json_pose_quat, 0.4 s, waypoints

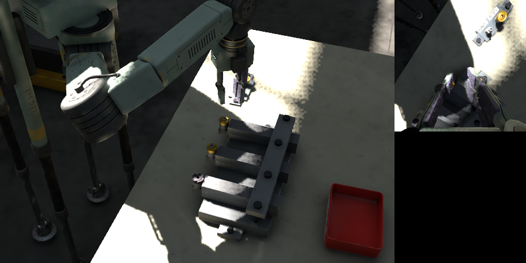R 544 163 114, 0 1 -100, 43 90 0, 31. Base. Camera 1134 -553 895, -50 51 -70, 72 70 0
{"arm": {"position": [0.544, 0.163, 0.114], "rotation": [0.002, -0.220, -0.975, -0.003], "gripper": 0.031}, "base": [0.000, 0.000, 0.000]}

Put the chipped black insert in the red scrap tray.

{"arm": {"position": [0.606, 0.028, 0.114], "rotation": [0.001, -0.220, -0.975, 0.000]}}
